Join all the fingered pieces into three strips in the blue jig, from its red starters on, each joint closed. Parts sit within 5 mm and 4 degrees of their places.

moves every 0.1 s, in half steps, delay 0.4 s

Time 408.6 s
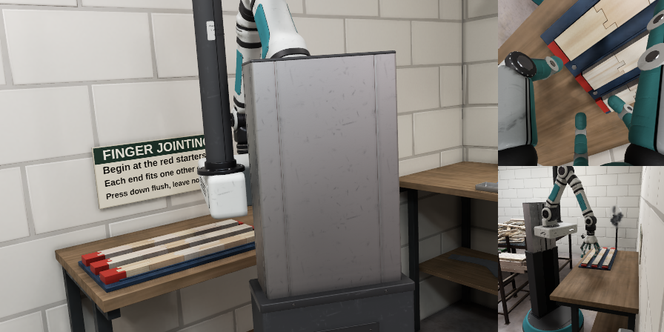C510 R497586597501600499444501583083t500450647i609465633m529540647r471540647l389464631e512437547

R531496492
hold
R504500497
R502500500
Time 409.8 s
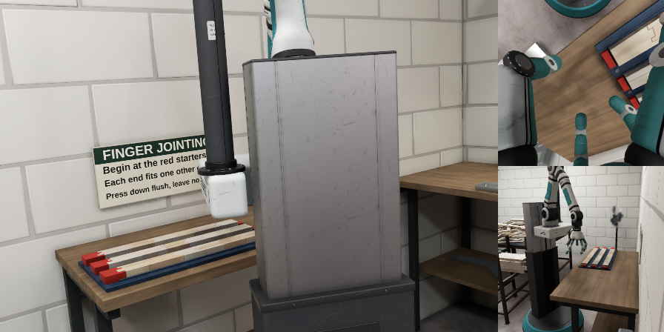C510 R520577591502600499443502582084t500449647i613464629m529540647r471540647l387463629e523431534

hold
hold
hold
hold
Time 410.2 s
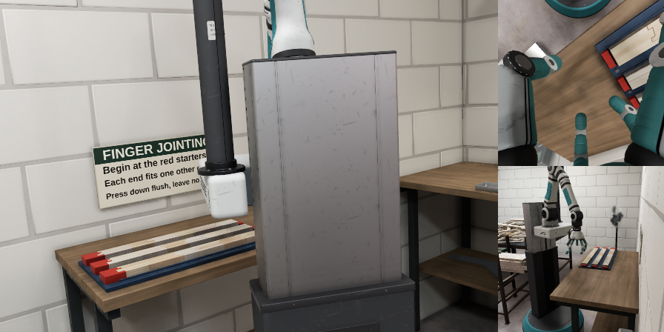C510 R520577591502600499443502582084t500449647i613464629m529540647r471540647l387463629e523431534

done
